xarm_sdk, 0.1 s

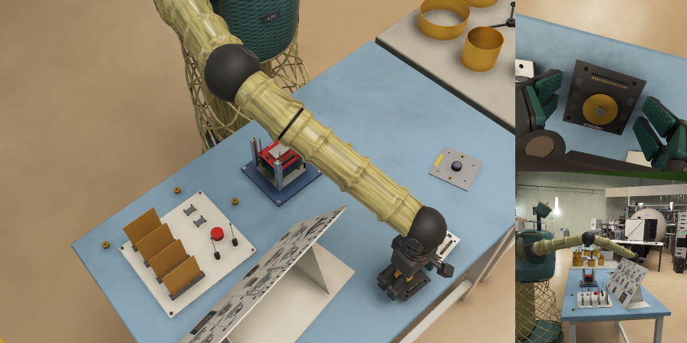R 984 -108 905, 0 0 -100, 12 -99 0, 102. Base. Camera 1289 -560 2056, -53 22 -82, 49 87 -8
arm.set_servo_cartesian([984.4, -108.4, 904.8, -179.7, 0.2, 7.1])
arm.set_gripper_position(774)
base.move(0.0, 0.0, 0.0)

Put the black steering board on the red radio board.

arm.set_servo_cartesian([983.7, -108.7, 897.4, -179.8, 0.1, 7.1])
